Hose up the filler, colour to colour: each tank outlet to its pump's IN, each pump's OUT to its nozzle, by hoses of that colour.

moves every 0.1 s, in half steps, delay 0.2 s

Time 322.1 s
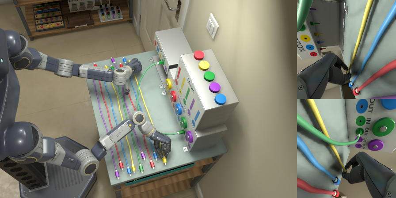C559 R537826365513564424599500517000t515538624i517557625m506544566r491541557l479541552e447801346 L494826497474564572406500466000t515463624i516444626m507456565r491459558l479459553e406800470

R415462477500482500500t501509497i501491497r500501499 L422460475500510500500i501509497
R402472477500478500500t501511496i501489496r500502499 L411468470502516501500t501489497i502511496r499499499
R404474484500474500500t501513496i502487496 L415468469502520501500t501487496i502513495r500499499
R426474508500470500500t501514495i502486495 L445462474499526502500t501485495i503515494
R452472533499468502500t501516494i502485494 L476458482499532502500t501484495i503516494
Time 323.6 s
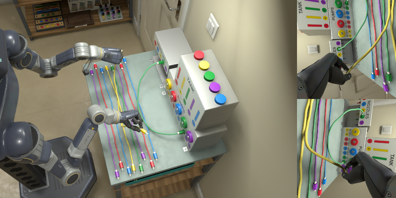C559 R506799390563566459554500584000t515537624i516556625m506545563r490543556l478541551e428811337 L477790484530566569408500540000t515464625i516444626m507455564r490458557l478458552e384806473

R510508568501466503500 L527480496497534501500i501510497
R515518572501466503500e534486498 L530488497497534503500t501488497i502511496l500500499
R517524573501464503500 L532492498497536503500t501490497i502510497
R519526571501464503500 L534492500497536503500
R519526573503464503500 L534492498497534501500t500488496i501512496m500500499
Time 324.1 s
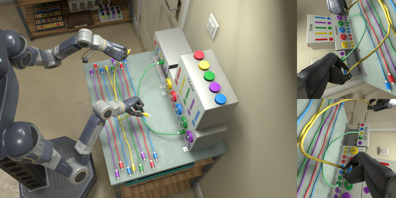C559 R509801410571568482524501597000t515537624i516556625m506545563r490543556l478541551e436807338 L485785483548569555426499567000t516464625i516445626m507455564r490458557l478458552e388800483

R521526574503464503500 L534494498497534501500t500489497i501510497
R521526574502462501500 L534494498497534503500t500490497i501509497
R524528571502464501500 L536492499497534503500
R533536561501468503500 L543496503497532501500t500489497m500500501
R544542547501474503500 L552502508498530499500r500500501l501500501
